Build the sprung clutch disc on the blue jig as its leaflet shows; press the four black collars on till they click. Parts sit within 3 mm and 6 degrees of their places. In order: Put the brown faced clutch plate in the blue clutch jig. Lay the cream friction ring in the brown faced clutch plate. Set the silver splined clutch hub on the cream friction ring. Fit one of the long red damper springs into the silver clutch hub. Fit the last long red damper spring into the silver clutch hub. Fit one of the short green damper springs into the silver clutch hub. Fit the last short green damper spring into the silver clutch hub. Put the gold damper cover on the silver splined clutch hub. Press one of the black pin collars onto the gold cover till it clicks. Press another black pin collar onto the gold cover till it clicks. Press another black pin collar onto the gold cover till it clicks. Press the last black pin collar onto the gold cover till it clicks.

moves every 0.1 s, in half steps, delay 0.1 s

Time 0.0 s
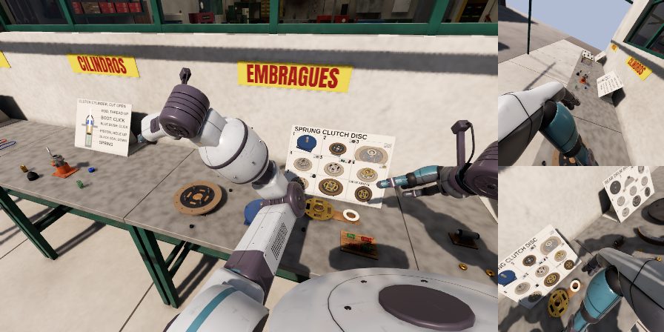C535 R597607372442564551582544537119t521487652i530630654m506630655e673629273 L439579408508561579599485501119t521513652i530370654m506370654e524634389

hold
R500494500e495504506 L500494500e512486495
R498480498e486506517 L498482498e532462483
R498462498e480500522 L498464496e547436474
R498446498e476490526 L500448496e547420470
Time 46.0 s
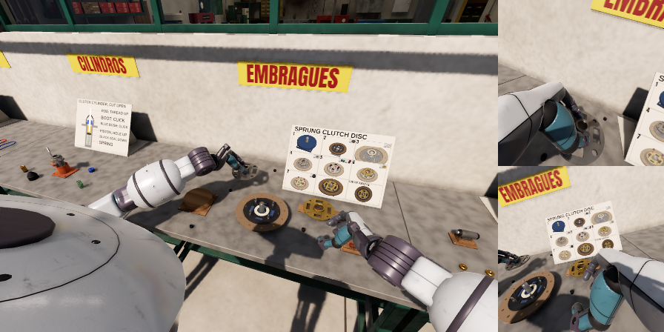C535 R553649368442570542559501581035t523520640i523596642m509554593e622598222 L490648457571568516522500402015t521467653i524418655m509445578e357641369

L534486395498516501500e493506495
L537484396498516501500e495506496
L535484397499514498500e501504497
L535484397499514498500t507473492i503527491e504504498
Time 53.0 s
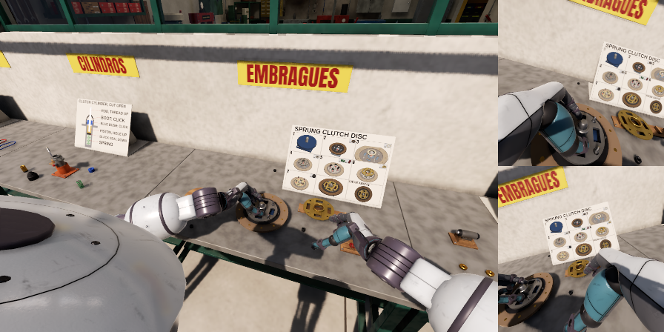C535 R554649368444570544562501578072t522497653i522625654m509554593e622598222 L505661412572569502501502400028t516475653i522409655m509445593e355653363

R520512494503536501500t500511500i500490500 L469432496t505499500e473456510
R521514493503538501500t500510500i500490500 L429450495e433456489
R520514494503540501500t500511500i500490500 L396478492498500501500e401464465
R518514495502542499500t500511500i500489500 L383488493e389462451
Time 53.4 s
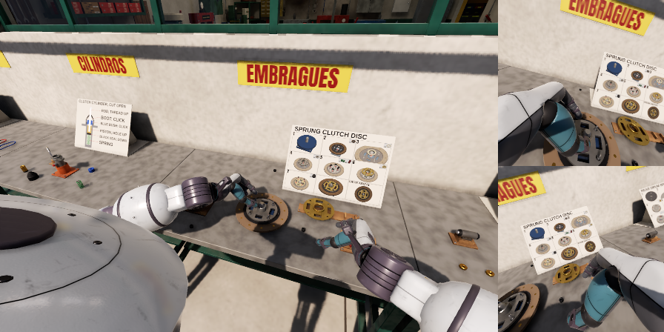C535 R559651368455569557579501561052t522510653i522611655m509554593e622600223 L496650411572569503502502400027t521474653i522409655m509445593e350646364

R520514494502542499500t500510500i500489500 L380496492496502502500e386460441
R520518496502542499500t500509500i500489500 L382500491e387454434
R520518496502540499500t500508500i500490500 L382500491496502502500e390448427
R520518496502542499500t499501500i500490500 L382500491e395438423
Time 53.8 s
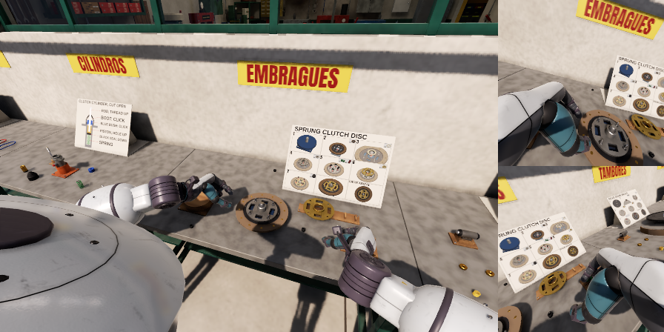C535 R563654367473567569593500537034t522522653i522598655m509554593e622609228 L472649409572570502501501400027t521474653i522409655m509445593e327638352

R520516496502542499500t499502500i500495500 L384500492
R519516497503542501500t500502500i501496500e486578555 L389500492498500501500
R520516499502542499500i500496499m500500499 L408500493496500502500
R521516500502542499500t501500500i500498500m500501500 L436502496
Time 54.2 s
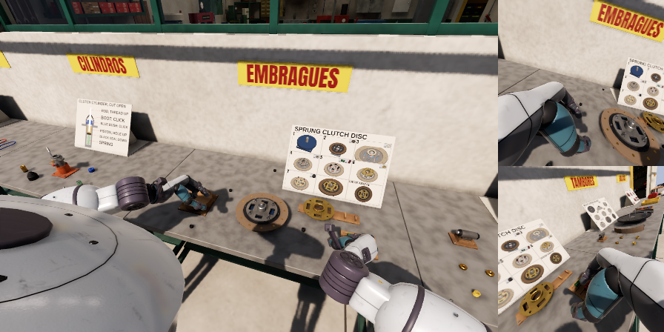C535 R569657366492566575600500510027t521525653i522591655m509554593e620623236 L449649407571570501501500400027t521474653i522409655m509445593e307626336

R521520500500542500500t500501500i500498500m500501500 L465502498
R522520502500542500500i500501500m500500501
R520524503500538500500e472566558
R517534507502534499500e473556551
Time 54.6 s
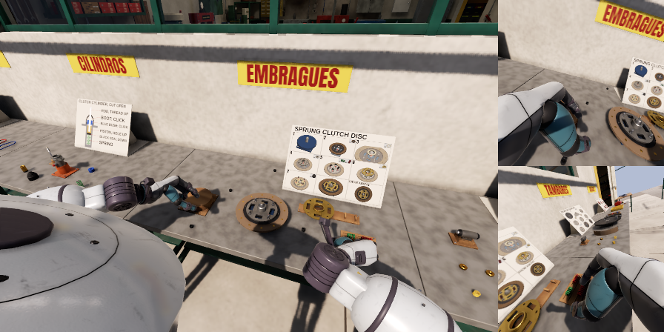C535 R574660366513565575598501482025t521526653i522589655m509555593e616638247 L443649407571571500501499400027t521474653i522409655m509445593e301620329

R514542509502524499500
R508544511500512500500
R505534509 L500500500
hold
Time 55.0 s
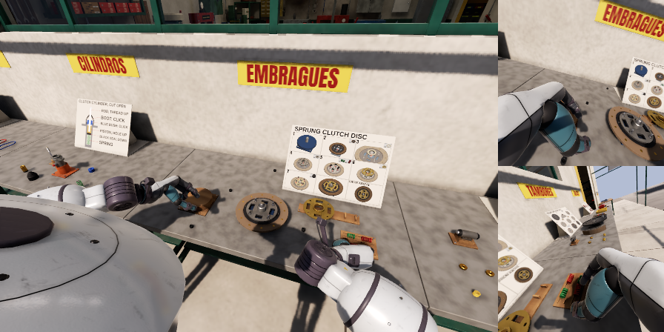C535 R577667368523564573595501469025t521526653i522590654m509554593e612647254 L443649407571571500501499400027t521474653i522409655m509445593e301620329

hold
hold
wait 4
R512502505
R525506512
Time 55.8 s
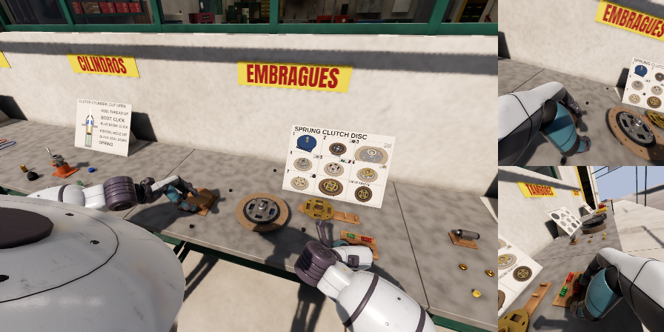C535 R577668368523564573595501469025t521526653i522590654m509554593e611648254 L443649407571571500501499400027t521474653i522409655m509445593e301620329

R528512514
R524514514
R515516510
R507516508
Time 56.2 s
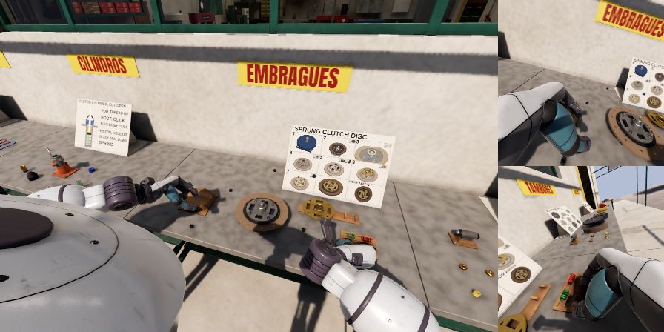C535 R582670371523565573595501469025t521526653i522590654m509554593e612647252 L443649407571571500501499400027t521474653i522409655m509445593e301620329

R502512504
hold
hold
hold
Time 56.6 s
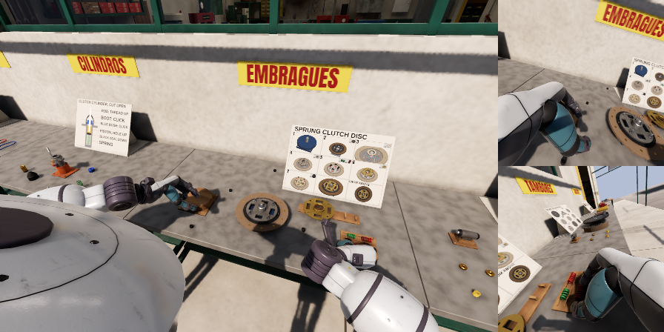C535 R582673372523565573595501469025t521526653i522590654m509554593e611647252 L443649407571571500501499400027t521474653i522409655m509445593e301620329

hold
Rt500504500i500498500
Rt500507500i501494500
Rt500510500i501491501
Rt500505500i501491501
Rt500500499i499500500
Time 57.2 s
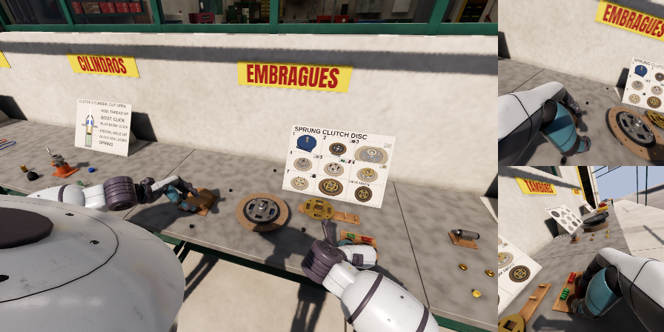C535 R582673372523564573595501469016t522533654i523584655m509554593e611647252 L443649407571571500501499400027t521474653i522409655m509445593e301620329

Rt500503499i500497499m500500498
Rt500506498i500496498m500499496
hold
Rt501507499i501494499m500500496
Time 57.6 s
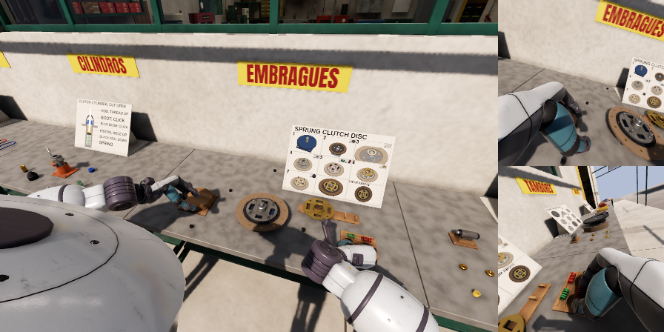C535 R582673372523565573595501469015t521533653i523584655m509554591e611647252 L443649407571571500501499400027t521474653i522409655m509445593e301620329

Ri501494499m500500496
Rm500500496
Rm500500496
hold
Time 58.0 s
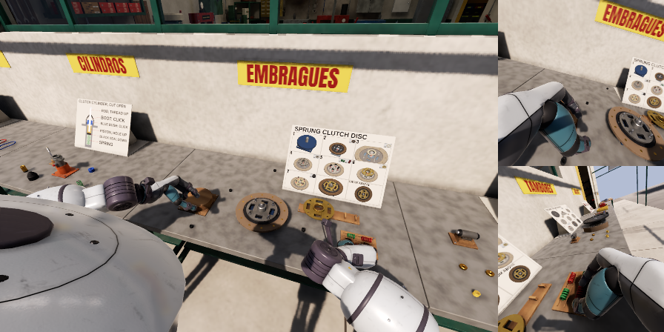C535 R582673372523565573595501469015t521534653i523584655m509554586e611647252 L443649407571571500501499400027t521474653i522409655m509445593e301620329

R500498500m500500496
R500490500e504492503
R498480501e507486505
R498458501500498500500m500501499
R495440503500496500500
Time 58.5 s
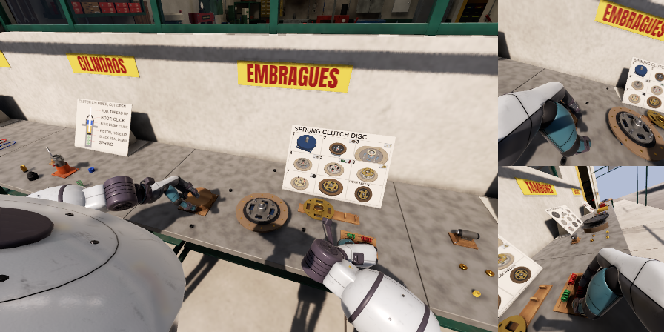C535 R582671372523564573595501469015t521534653i523584655m509554582e612646253 L443649407571571500501499400027t521474653i522409655m509445593e301620329

R481440510500486500500
R464458522500472500500
R453476527501464502500
R450486529503460501500e510476485
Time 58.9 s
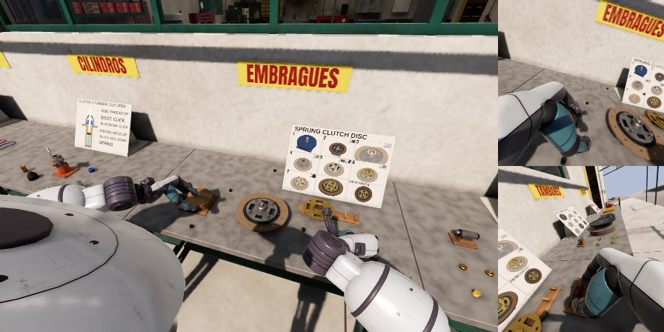C535 R578660374516565575598501478015t521534653i523584655m509555581e613643254 L443649407571571500501499400027t521474653i522409655m509445593e301620329

R448490530503460501500e512474484
R448492530503458501500
R445492529501458502500
R448494530501458502500
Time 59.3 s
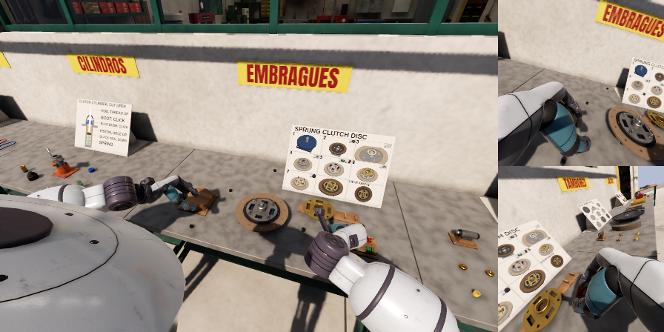C535 R567658381495564577600501505015t522534653i523584655m509555581e615639252 L443649407571571500501499400027t521474653i522409655m509445593e301620329

R446492531503460501500
R449492532503460501500
R447492533501458502500e508482498
R447492533501458502500e509480500
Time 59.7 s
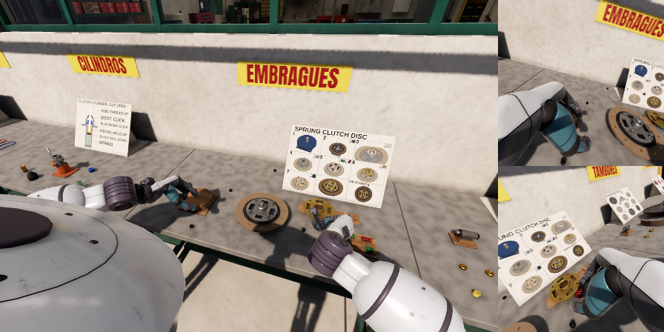C535 R555656387475563573595501532015t521534653i523584655m509555581e616637251 L443649407571571500501499400027t521474653i522409655m509445593e301620329

R447492533503458501500e505486504
R447492533504460503500e502492508
R447494533502460504500
R448494535501460502500
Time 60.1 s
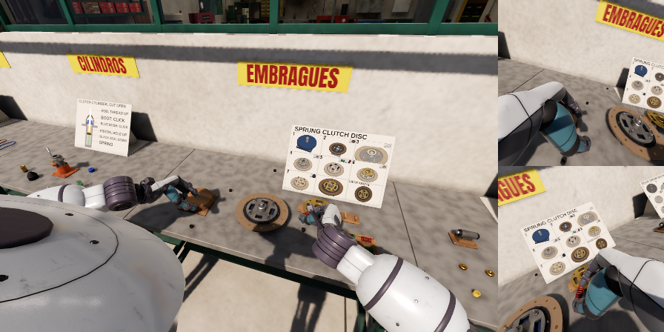C535 R544655393455563564582501557015t522534653i523584655m509555581e617634253 L443649407571571500501499400027t521474653i522409655m509445593e301620329

R447492536501458502500
R447492536503458501500
R447492536501460502500
R447494536501460502500e495490546
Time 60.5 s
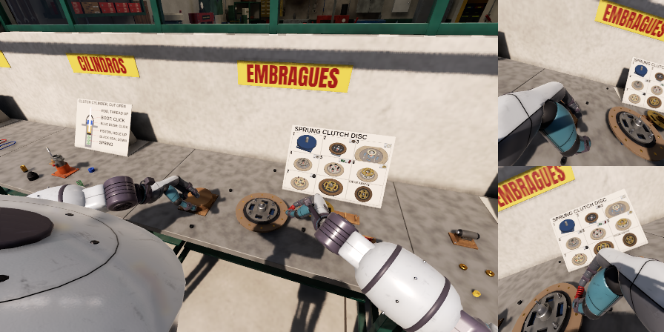C535 R532653399439562549563501577015t522534653i523584655m509555581e616634259 L443649407571571500501499400027t521474653i522409655m509445593e301620329

R448494535501460502500
R450498534501462502500
R461512525501472502500
R477530517501482502500
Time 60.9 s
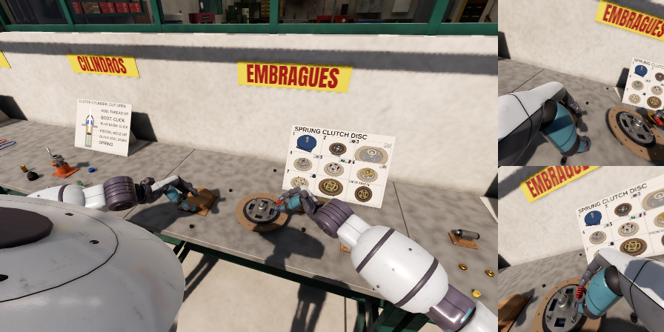C535 R521652405428561532541501591015t522534653i523584655m509555581e614633268 L443649407571571500501499400027t521474653i522409655m509445593e301620329

R490540507
R497536504
R500522500
R500510500
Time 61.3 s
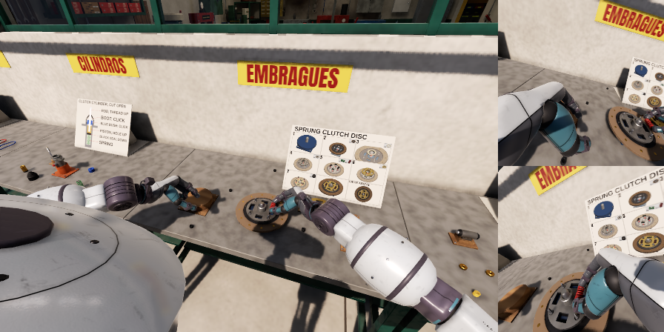C535 R518658407425561526533501594015t522534653i523584655m509555581e613635271 L443649407571571500501499400027t521474653i522409655m509445593e301620329

hold
hold
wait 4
R499506498
R501512497
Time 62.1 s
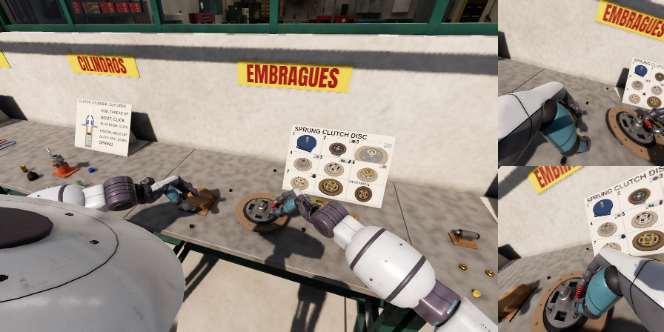C535 R518659407425561526533501594015t522534653i523584655m509555581e613636271 L443649407571571500501499400027t521474653i522409655m509445593e301620329

R501514497
R502512499
hold
hold
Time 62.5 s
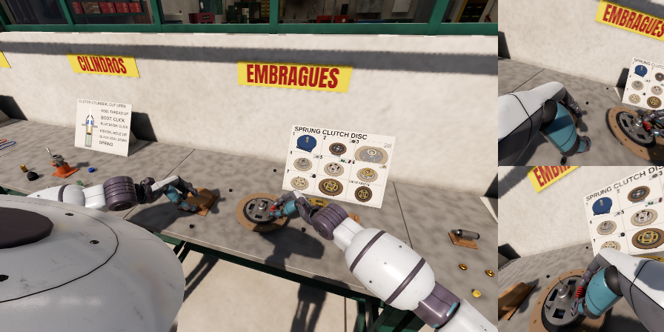C535 R518661407425561526533501594015t522534653i523584655m509555581e613637270 L443649407571571500501499400027t521474653i522409655m509445593e301620329

hold
Rt500504500i501495499
Rt500501500i500498500
Rt500499500i500501500
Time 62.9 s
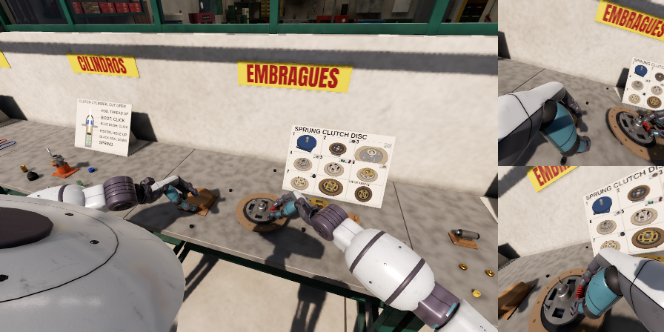C535 R518662407425561526533501594015t521534653i523584655m509555581e613637270 L443649407571571500501499400027t521474653i522409655m509445593e301620329

hold
Rt500498500i500501500
hold
Rt501496500i500502500
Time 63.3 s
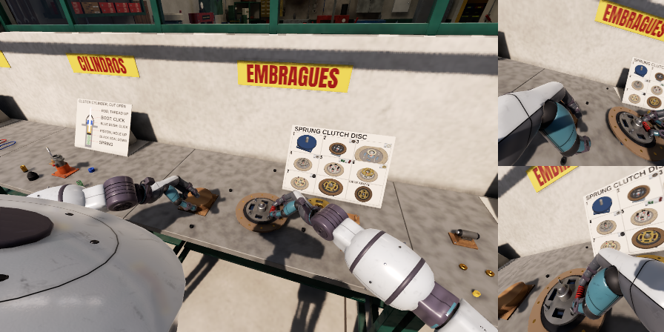C535 R518662407425561526533501594016t521534653i523586655m509555581e613637270 L443649407571571500501499400027t521474653i522409655m509445593e301620329

R500500500
Rt501495500
Rt501495500
Rt501495501
Rt501495501
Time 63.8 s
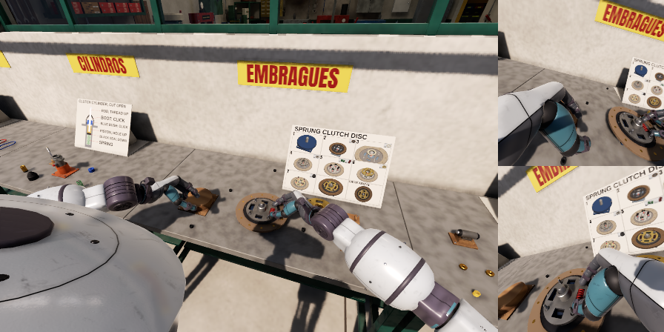C535 R518662407425561526533501594019t522532653i523588655m509555581e613637270 L443649407571571500501499400027t521474653i522409655m509445593e301620329

Rt501495501
Rt501495501
hold
R499496498t501494501
R502494499t500494501
R502494499
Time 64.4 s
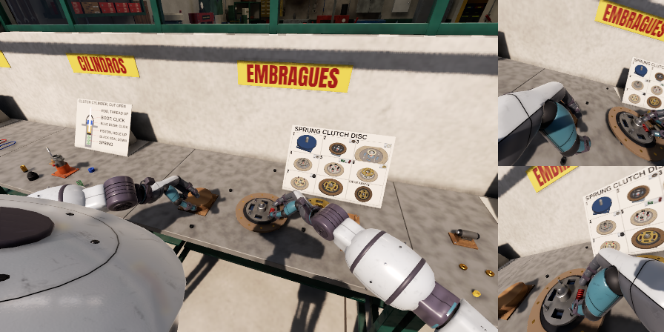C535 R519662407425561526533501594020t522530653i523588655m509555581e613637270 L443649407571571500501499400027t521474653i522409655m509445593e301620329

hold
R499498498
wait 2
Rt502497501
hold
Rt502497500
hold
Rt502498500
hold
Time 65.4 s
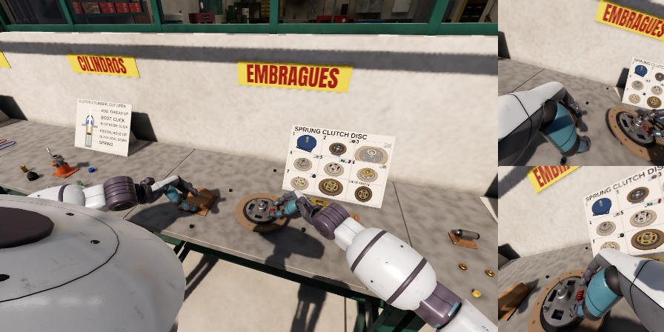C535 R519661407425561526533501594022t522529653i523588655m509555581e613636270 L443649407571571500501499400027t521474653i522409655m509445593e301620329

hold
R499482498t502495500i500502499m500500503e504486503
R501462497500502500500t501494500m500499507e506480503
R514446492499508498500m500499509e511476494
R530448484496518497500t499500500m500500507e513476482
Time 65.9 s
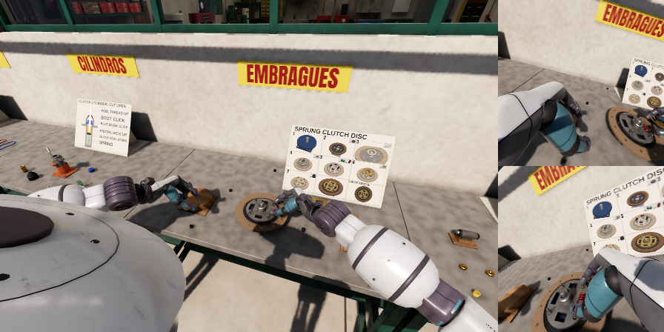C535 R519656406425561527534501594027t523525653i523589654m509554586e614634270 L443649407571571500501499400027t521474653i522409655m509445593e301620329

R548466476494528497500t499502500m500501505
R559488470491536496500t499503500
R563506469488538495500i499499500
R563506469490538494500
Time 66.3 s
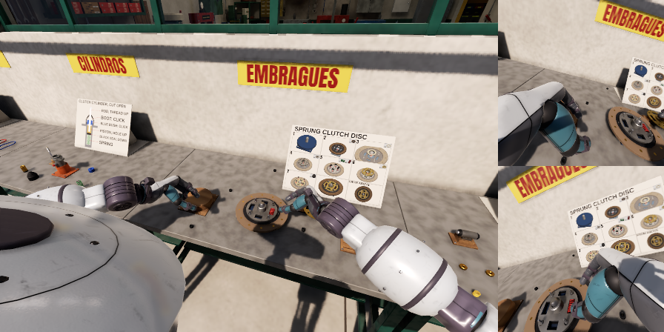C535 R529651402433564538553504585026t522526653i523590654m509555592e616630265 L443649407571571500501499400027t521474653i522409655m509445593e301620329

R563508469490538494500m500500501
R563506469490540494500
R563508469488540495500e507486483
R562508471488540495500e507486487
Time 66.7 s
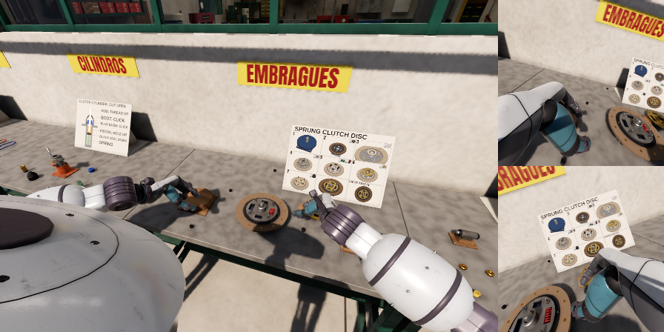C535 R543653396447569550573508568025t522527653i522589654m509555593e618629258 L443649407571571500501499400027t521474653i522409655m509445593e301620329

R562506471490540494500
R562508471490540494500
R562508471488538495500
R562506471488538495500
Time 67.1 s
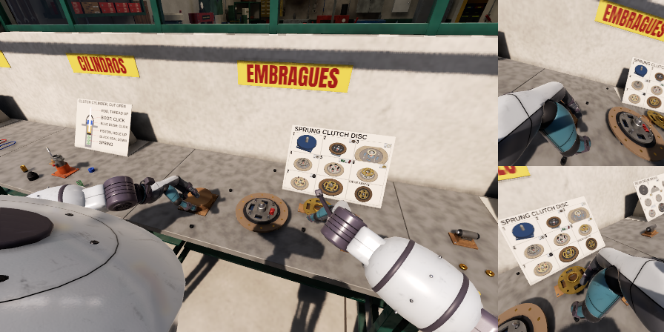C535 R556654390464574557589509545025t522527653i522589654m509555593e619626255 L443649407571571500501499400027t521474653i522409655m509445593e301620329

R562508471487540493500
R562508471487540493500e499500514
R561508474487540493500e499496519
R561508474488540495500e498500517
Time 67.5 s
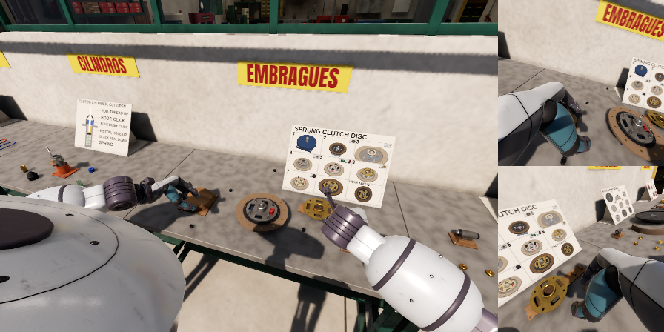C535 R569655385482579558598508519025t522527653i522589654m509555593e619626256 L443649407571571500501499400027t521474653i522409655m509445593e301620329

R561508474488540495500
R563510473488540495500
R562508476487538493500
R560510477487538493500
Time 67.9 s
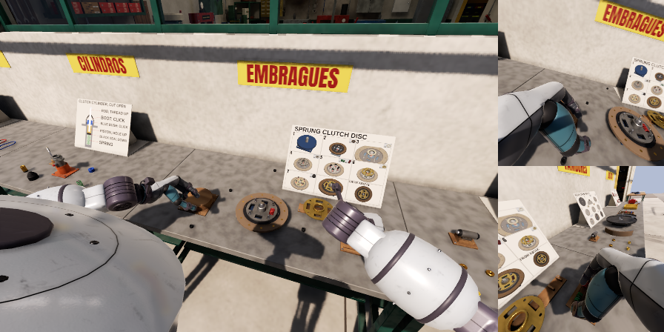C535 R583657379500583555599506491025t522527653i522589654m509555593e618626258 L443649407571571500501499400027t521474653i522409655m509445593e301620329

R554522482490534494500
R546536489491528496500
R529546498494518497500e495514512
R514540504
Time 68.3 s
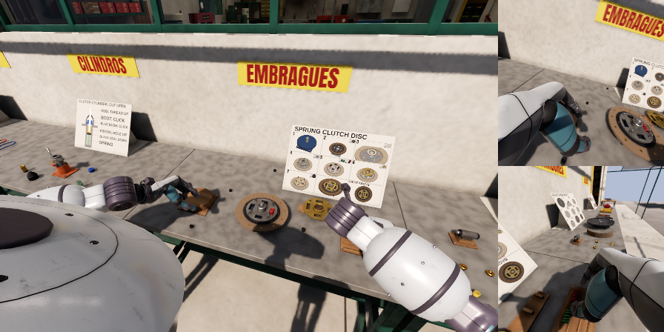C535 R594662376514586548595502470025t522527653i522589654m509555593e617629261 L443649407571571500501499400027t521474653i522409655m509445593e301620329

R502526504
hold
hold
hold
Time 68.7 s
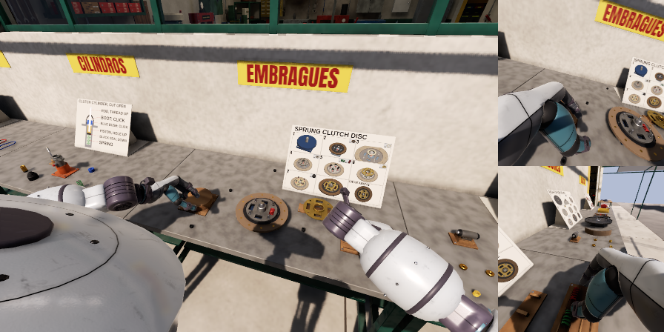C535 R595667376515587548595501468025t522527653i522589654m509555593e617631262 L443649407571571500501499400027t521474653i522409655m509445593e301620329

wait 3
R509506504
R517514507
R518520508
R514522509
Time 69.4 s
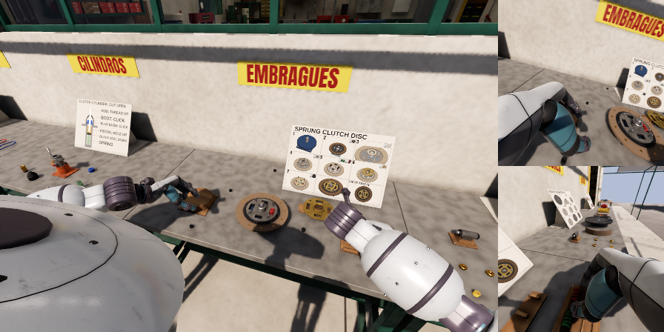C535 R596668377515587547595501468025t522527653i522589654m509555593e617631261 L443649407571571500501499400027t521474653i522409655m509445593e301620329

R508520507
R505516504
R501510502
hold
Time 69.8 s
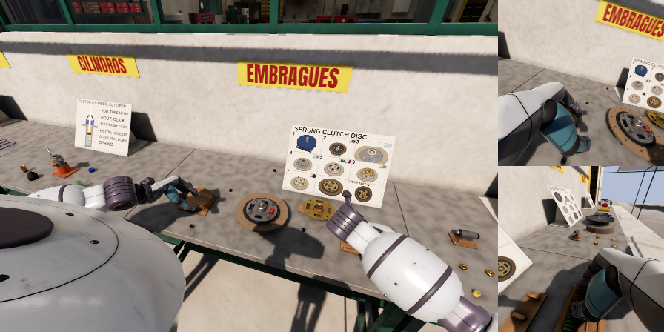C535 R598672378515587547595501468025t522527653i522589654m509555593e616632261 L443649407571571500501499400027t521474653i522409655m509445593e301620329

hold
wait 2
Rt499503500i500498500
Rt500506500i501494500
Rt500510500i501491500
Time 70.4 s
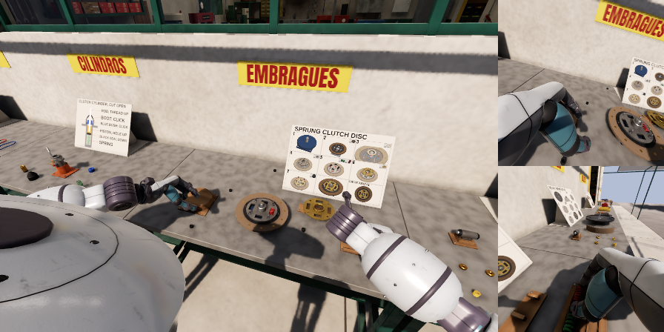C535 R598672378515587548595501468023t522528653i522588654m509555593e616632261 L443649407571571500501499400027t521474653i522409655m509445593e301620329

Rt500501500i500500501
Rt500504499i500497499m500500498
Rt500504499i501496499m500499496
Rt500507499i501494499
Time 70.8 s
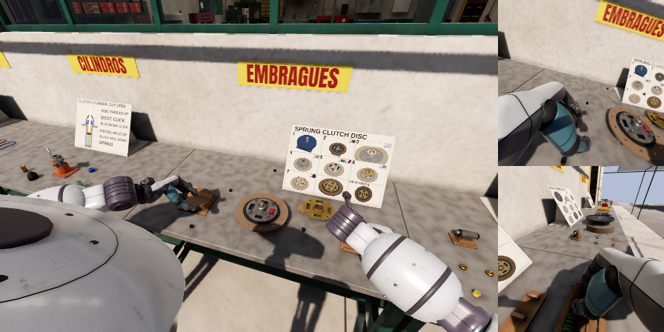C535 R598672378515587548595501468017t522532653i523584655m509555592e616632261 L443649407571571500501499400027t521474653i522409655m509445593e301620329

Rm500500496
Rm500500496
Rm500500496
Ri500494499m500500496
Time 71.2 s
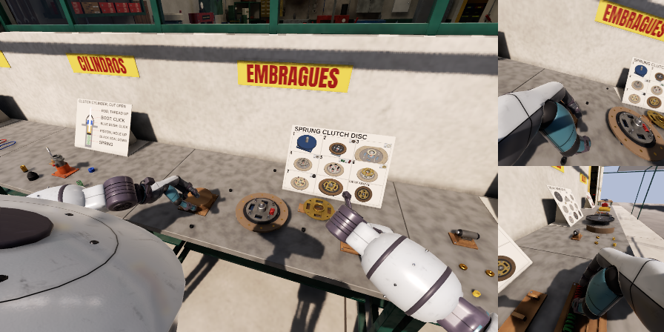C535 R598672378515587548595501468015t522534653i523584655m509554587e616632261 L443649407571571500501499400027t521474653i522409655m509445593e301620329

R500498500
R500490500m500500497
R500476500m500501497
R500454500
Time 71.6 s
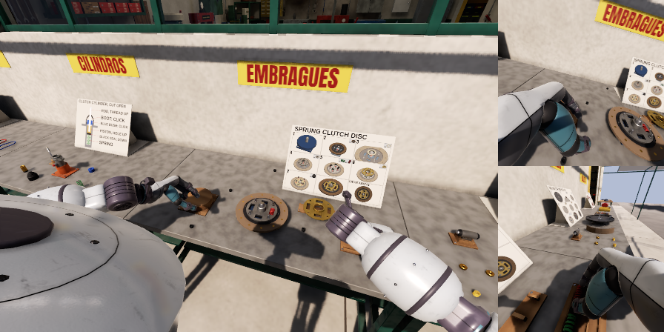C535 R598671378515587547595501468015t522533653i523584655m509554583e616632261 L443649407571571500501499400027t521474653i522409655m509445593e301620329

R498434501e507476508
R495420503500498500500
R488418504497494499500
R468428513491486496500
